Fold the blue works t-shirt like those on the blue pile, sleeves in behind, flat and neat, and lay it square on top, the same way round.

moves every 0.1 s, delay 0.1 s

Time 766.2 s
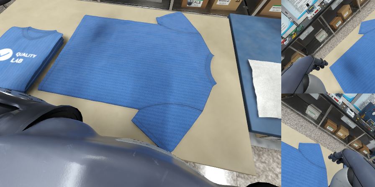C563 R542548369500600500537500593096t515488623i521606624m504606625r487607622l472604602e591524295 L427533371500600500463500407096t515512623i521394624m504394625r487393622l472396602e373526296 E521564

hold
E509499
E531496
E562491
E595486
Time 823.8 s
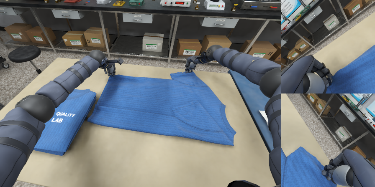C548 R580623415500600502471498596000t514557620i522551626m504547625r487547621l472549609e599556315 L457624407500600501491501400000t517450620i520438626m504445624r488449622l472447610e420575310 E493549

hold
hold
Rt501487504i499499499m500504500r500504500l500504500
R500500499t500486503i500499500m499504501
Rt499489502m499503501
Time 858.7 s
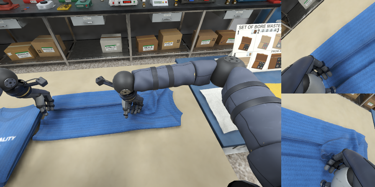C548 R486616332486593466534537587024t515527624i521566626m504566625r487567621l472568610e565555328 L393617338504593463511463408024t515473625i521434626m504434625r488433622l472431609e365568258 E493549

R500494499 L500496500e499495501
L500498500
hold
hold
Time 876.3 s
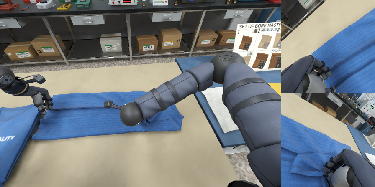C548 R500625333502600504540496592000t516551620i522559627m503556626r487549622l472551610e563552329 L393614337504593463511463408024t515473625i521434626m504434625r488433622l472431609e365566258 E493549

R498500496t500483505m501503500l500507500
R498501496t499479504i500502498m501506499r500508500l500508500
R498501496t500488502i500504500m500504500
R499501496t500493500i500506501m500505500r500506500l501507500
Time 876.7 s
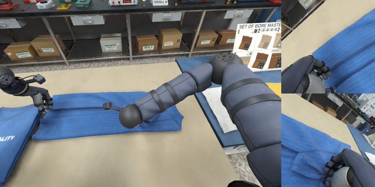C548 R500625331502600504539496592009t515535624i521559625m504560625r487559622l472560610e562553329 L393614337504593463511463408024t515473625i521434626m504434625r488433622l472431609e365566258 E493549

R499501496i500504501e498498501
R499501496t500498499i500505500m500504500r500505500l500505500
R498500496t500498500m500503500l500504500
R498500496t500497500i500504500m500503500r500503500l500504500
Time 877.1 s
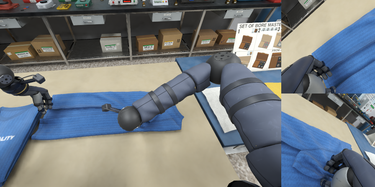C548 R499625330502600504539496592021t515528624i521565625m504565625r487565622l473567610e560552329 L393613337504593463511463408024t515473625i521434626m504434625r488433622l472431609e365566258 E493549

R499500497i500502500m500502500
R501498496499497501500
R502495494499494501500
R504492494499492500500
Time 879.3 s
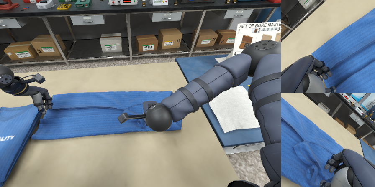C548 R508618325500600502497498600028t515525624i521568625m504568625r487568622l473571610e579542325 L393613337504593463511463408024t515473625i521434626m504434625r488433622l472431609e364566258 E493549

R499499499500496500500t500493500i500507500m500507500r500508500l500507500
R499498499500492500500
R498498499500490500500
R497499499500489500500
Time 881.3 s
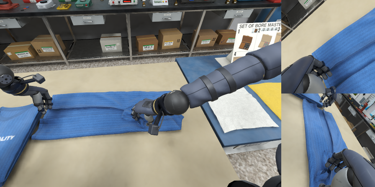C548 R502617323498600501416498554041t515519624i521575625m504575625r487576622l473578610e593530317 L393613337504593463511463408024t515473625i521434626m504434625r488433622l472431609e364566258 E493549

R498501499500485500500e500496499
R498502499500486500500e498497500
R498502499499487500500e497496500
R498501499500487501500
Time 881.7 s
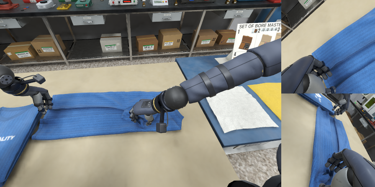C548 R501618322498600501406498534041t515519624i521575625m504575625r487576622l473578610e593528317 L393613337504593463511463408024t515473625i521434626m504434625r488433622l472431609e364566258 E493549

R499502500500488501500e493491501
R499502499500489500500e491490502
R499502499500489500500e489489502
R499501500500491500500e488487501
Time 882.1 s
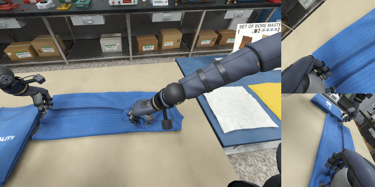C548 R500619322497600500401497516041t515519624i521575625m504575625r487576622l473578610e590525317 L393614337504593463511463408024t515473625i521434626m504434625r488433622l472431609e364566258 E493549

R500500501500495500500
hold
hold
hold
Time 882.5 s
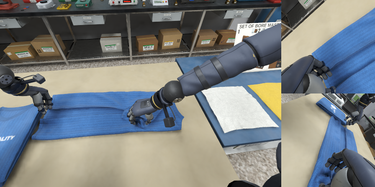C548 R500619322497600500400497509041t515519624i521575625m504575625r487576622l473578610e586520317 L393613337504593463511463408024t515473625i521434626m504434625r488433622l472431609e365566258 E493549

R500502500e505509501
R499504500e508514502
R500506500e507514502
R501507500e507514501
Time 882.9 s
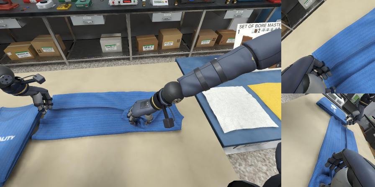C548 R500620322497600500400497509041t515519624i521575625m504575625r487576622l473578610e588523318 L393613337504593463511463408024t515473625i521434626m504434625r488433622l472431609e365566258 E493549

R500507499e507515501
R500507499e507515501
R500508500e504514502
R500508500e505514501
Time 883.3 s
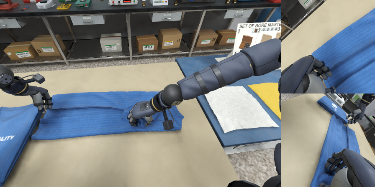C548 R500623322497600500400497509041t515519624i521575625m504575625r487576622l473578610e590529318 L393613337504593463511463408024t515473625i521434626m504434625r488433622l472431609e365566258 E493549

R500506500e506514500
R501504500e504509500
R500502500e503506500
Re501503500
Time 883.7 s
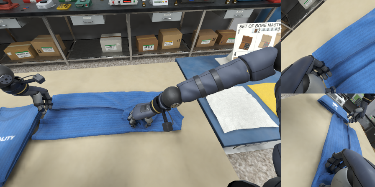C548 R500626322497600500400497509041t515519624i521575625m504575625r487576622l473578610e592535319 L393613337504593463511463408024t515473625i521434626m504434625r488433622l472431609e364566258 E493549

hold
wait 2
Rt500501500m500499500r500498499l500501500
Rt500506500i500498500r500494499l500494500
Rt501515497i500493499m500496499e504505499
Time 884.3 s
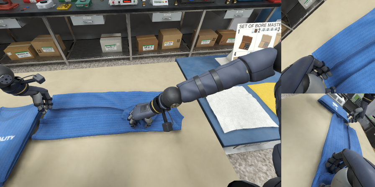C548 R500626322497600500400497509041t515519624i521575625m504575625r487575622l473578610e592535319 L393613337504593463511463408024t515473625i521434626m504434625r488433622l472431609e364566258 E493549

Rt502522495i499489498m500494499r500495500
Rm500494499r500496500l500496500
Rt501511497i500493499m500495499r500496500l500496500
Rt499501501i500497500m500497500r500495500l500495500e504505499
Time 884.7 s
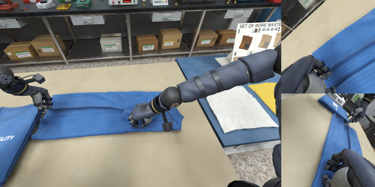C548 R500626322497600500400497509012t517540620i520565623m504569624r487569621l472571610e593537318 L393613337504593463511463408024t515473625i521434626m504434625r488433622l472431609e364566258 E493549

R501500500t499496502i500499501r500497500l500497500
Rt498485505i500505502m500502502r500501500l500501500
Rm500501501
Rt499492503i501502501r501500500l500500499
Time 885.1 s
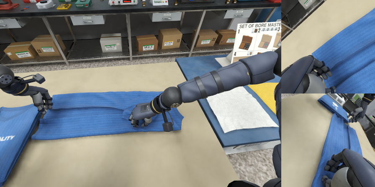C548 R500626322497600500400497509018t515533623i521565625m504568625r487566621l472568610e594538318 L393613337504593463511463408024t515473625i521434626m504434625r488433622l472431609e364566258 E493549

R500500499500500501500t500502500i500499500r500495500l500495500
Rt501510498i500495499m500498499
R501500500t502520494i499490498m500494499r500496500l500496500
Rt503526490i500486496m500492498
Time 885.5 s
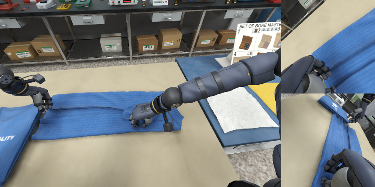C548 R500626321496600500401496509017t515534624i521564625m504567625r487563621l472565610e595538318 L393613337504593463511463408024t515473625i521434626m504434625r488433622l472431609e364566258 E493549

Rt504531484i499483494m501490497r500498500l500499500
R501500500500500501500i500485494m501491497r500497500l500498500
Rt504524486i499483493m500493497r500497500l500497500
Ri499482493m500493498r500497500l500497500
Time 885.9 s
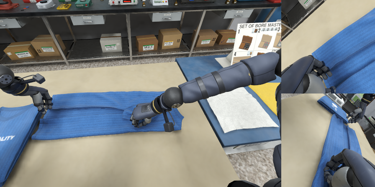C548 R500626322496600500401496509000t516548619i521559624m505559623r487560621l472562609e595538317 L393613337504593463511463408024t515473625i521434626m504434625r488433622l472431609e365566258 E493549

R500500500500500501500t504524486i498481492l500497500
R500500500t504524485m501492497r500498500
R501499500t505525485i500479491r500498500l500498500
R501499500501500501500r500498500
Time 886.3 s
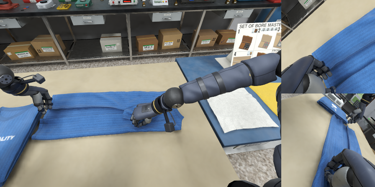C548 R500626322495600500401495509000t514549619i518560624m504558623r487558621l472559609e596539317 L393613337504593463511463408024t515473625i521434626m504434625r488433622l472431609e365566258 E493549

hold
R500500499500500501500t506525485m501492497l500499500
Ri504478491r500499500
Rm501491497
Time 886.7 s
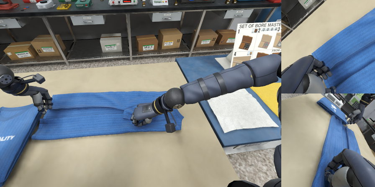C548 R500626322493600501401493509000t514549619i517560624m503559623r487556621l472558609e597539317 L393613337504593463511463408024t515473625i521434626m504434625r488433622l472431609e364566258 E493549

R501500500t505525484r500499500
Rt504522486i492483493m501490496r500498500l501499500
Rt504519488m501488495l501498500
R500500500
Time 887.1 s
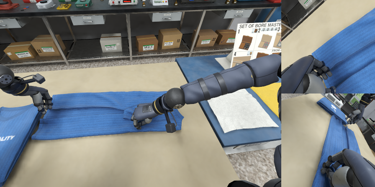C548 R501626321493600501401493509000t515557616i527552623m503560625r487555622l472557609e597539317 L393613337504593463511463408024t515473625i521434626m504434625r488433622l472431609e364566258 E493549

Ri494485493r500498500l500498500
Rt506519488i495483492m502486494
hold
Ri498481491
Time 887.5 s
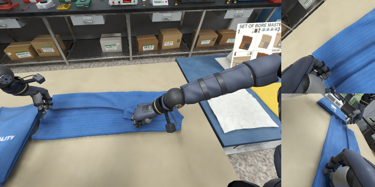C548 R501626322493600501401493509000t510557616i520555624m503562627r487553622l472555609e597539317 L393613337504593463511463408024t515473625i521434626m504434625r488433622l472431609e365566258 E493549

Rl500499500
Rm502483492r500499500
hold
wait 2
R500497502
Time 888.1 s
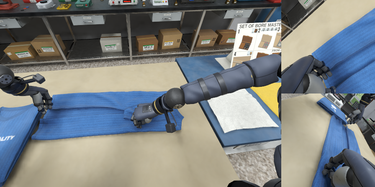C548 R501626322493600501401493509000t511558616i523551623m504563628r487553622l472554609e597539317 L393613337504593463511463408024t515473625i521434626m504434625r488433622l472431609e364566258 E493549

R500494504e501497499
R500491506500499500500e503497498
R501490507e502495498
R501490507500499499500e503496498
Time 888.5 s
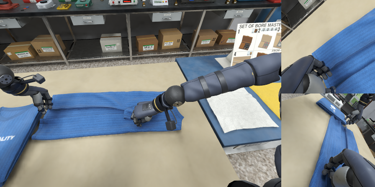C548 R501623323493600500401493509000t511558616i523551623m504563628r487553622l472554609e597538316 L393613337504593463511463408024t515473625i521434626m504434625r488433622l472431609e365566258 E493549

R501489507500499499500r500499500e502498498
R501489508e505500497
R501490507500499500500e503501498
R501491505e503500498
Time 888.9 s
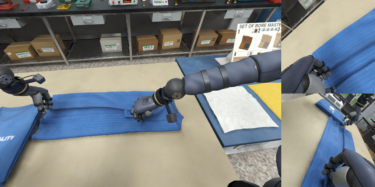C548 R501619326494600500400494508000t511558616i523551623m504563628r487552622l472554609e599537315 L393613337504593463511463408024t515473625i521434626m504434625r488433622l472431609e365566258 E493549

R500493505500499499500
R500496503
hold
hold
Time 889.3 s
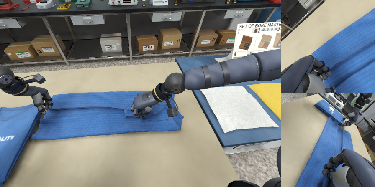C548 R501616328495600500400495506000t511558616i523550623m504563628r487552622l472554609e599537315 L393613337504593463511463408024t515473625i521434626m504434625r488433622l472431609e365566258 E493549

hold
R501497503
R501494506
R501492508
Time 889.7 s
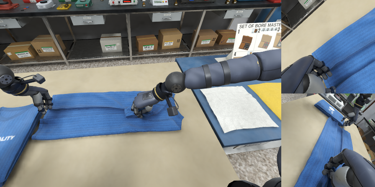C548 R502615329495600500400495506000t511558616i523550623m504563628r487552622l472554609e599537315 L393613337504593463511463408024t515473625i521434626m504434625r488433622l472431609e365566258 E493549

R502491509
R502491510
R502491511
R502490512
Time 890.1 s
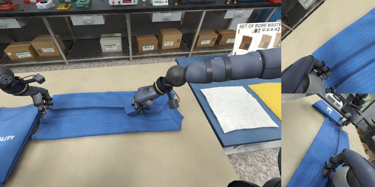C548 R502611333495600500400495506000t511558616i523550623m504563628r487552622l472554609e600537314 L393613337504593463511463408024t515473625i521434626m504434625r488433622l472431609e364566258 E493549

R502489513
R502489513500500499500
R502488513
R502487514
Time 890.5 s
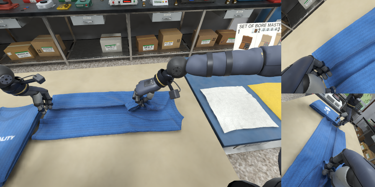C548 R503606339496600500400496506000t511558616i523550623m504563628r487552622l472554609e601537314 L393613337504593463511463408024t515473625i521434626m504434625r488433622l472431609e364566258 E493549

R502487515
R502488515e497495501
R501487515
R501486515
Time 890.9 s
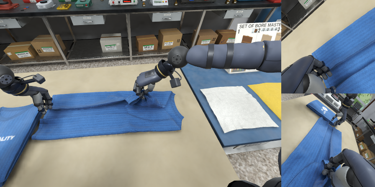C548 R504601345496600500400496506000t511558616i523550623m504563628r487552622l472554609e600536314 L393613337504593463511463408024t515473625i521434626m504434625r488433622l472431609e364566258 E493549

R501486515500500499500
R501485516
R501484517
R501484516
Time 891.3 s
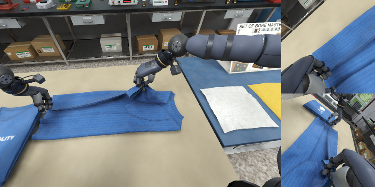C548 R505594352497600500400497506000t511558616i523550623m504563628r487552622l472554609e599534315 L393613337504593463511463408024t515473625i521434626m504434625r488433622l472431609e364566258 E493549

R501485516
R501486517
R501487517
R500488516e491494504
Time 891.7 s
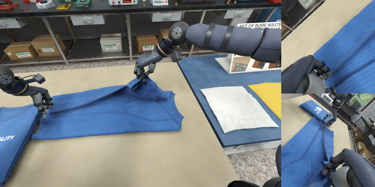C548 R505588360497600500400497506000t511558616i523550623m504563628r487552622l472554609e596534316 L393613337504593463511463408024t515473625i521434626m504434625r488433622l472431609e365566258 E493549

R500490516
R500491517
R499493517
R500494517
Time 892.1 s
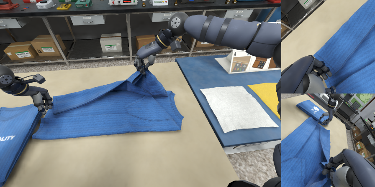C548 R505583367497600500400497506000t511558616i523550623m504563628r487552622l472554609e592533318 L393613337504593463511463408024t515473625i521434626m504434625r488433622l472431609e365566258 E493549

R500494517
R499495516
R499495516
R499495516
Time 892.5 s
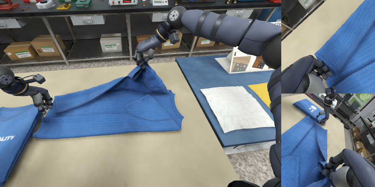C548 R505581375497600500400497506000t511558616i523550623m504563628r487552622l472554609e588533321 L393613337504593463511463408024t515473625i521434626m504434625r488433622l472431609e364566258 E493549

R499496515
R500498513e490498503
R500498512
R500498512
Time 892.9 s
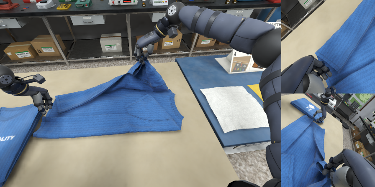C548 R505580381497600500400497506000t511558616i523550623m504563628r487552622l472554609e582534323 L393613337504593463511463408024t515473625i521434626m504434625r488433622l472431609e365566258 E493549

R499499510
R499499506
hold
hold
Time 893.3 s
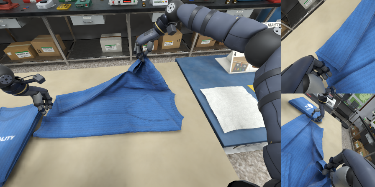C548 R505579385497600500400497506000t511558616i523550623m504563628r487552622l472554609e579534324 L393613337504593463511463408024t515473625i521434626m504434625r488433622l472431609e365566258 E493549

hold
R501500500
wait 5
L501500501501499500500t500502500i500498500m500498500r500498500l500498500
L503500502503498501500t500503500i500496500m500497500r500496500l500496500
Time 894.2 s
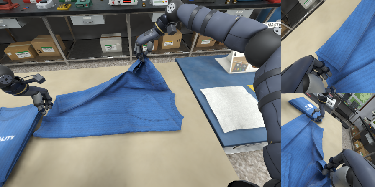C548 R505579385497600500400497506000t511558616i523550623m504563628r487552622l472554609e579534324 L393613337504593463511463408024t515473625i521434626m504434625r488433622l472431609e365566258 E493549

L504499503504497501500t500504500m500496500
L503499503504496501500
L503500503505495501500
L504501504505495502500
